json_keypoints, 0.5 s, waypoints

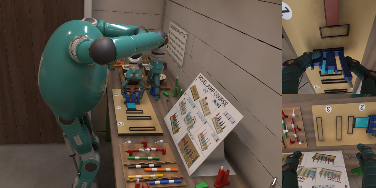R 331 -362 202, 0 0 -100, 0 100 0, 126, tips 0 -74 146, 12 73 147, -12 73 147. L 276 -139 65, -1 -23 -97, 99 -14 2, 63, tips 0 45 145, 12 -27 145, -12 -44 147. Base. Camera 62 -1417 685, 18 89 -42, 98 -16 9
{"right": {"points": [331.6, -362.4, 322.1, 331.6, -435.4, 202.1, 331.3, -289.3, 202.1], "thumb": [0.0, -74.2, 145.7], "index": [11.5, 72.9, 146.8], "middle": [-11.5, 72.9, 146.8]}, "left": {"points": [277.3, -111.2, 181.2, 316.8, -145.1, 65.4, 234.6, -133.6, 63.7], "thumb": [0.0, 44.8, 145.5], "index": [11.5, -26.6, 145.4], "middle": [-11.5, -44.1, 146.6]}, "base": [0.0, 0.0, 0.000]}

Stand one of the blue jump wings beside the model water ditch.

{"right": {"points": [349.8, -345.8, 333.3, 356.1, -402.9, 213.9, 344.3, -291.1, 212.7], "thumb": [0.0, -57.0, 145.7], "index": [11.5, 50.2, 146.9], "middle": [-11.5, 50.2, 146.9]}, "left": {"points": [277.3, -111.3, 178.7, 322.0, -145.8, 62.9, 229.4, -132.8, 61.1], "thumb": [0.0, 49.6, 145.5], "index": [11.5, -33.1, 145.4], "middle": [-11.5, -49.9, 146.6]}, "base": [-0.2, -0.2, 0.000]}
